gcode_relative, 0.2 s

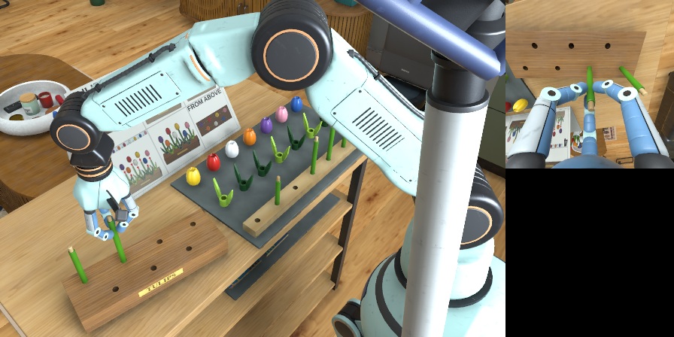R 453 343 160, 1 1 -100, 68 74 1, 11, tips 0 -12 146, 12 7 147, -12 6 146. Base. Camera -118 590 833, 48 -55 -68, -76 -65 0

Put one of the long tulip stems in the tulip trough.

G91 G1 X0.0 Y0.0 Z0.0 A0.0 B0.0 C0.0 S19.8
M100 (thumb) 0.0 -3.3 0.2
M100 (index) 1.4 1.2 0.2
M100 (middle) -1.8 1.2 0.2
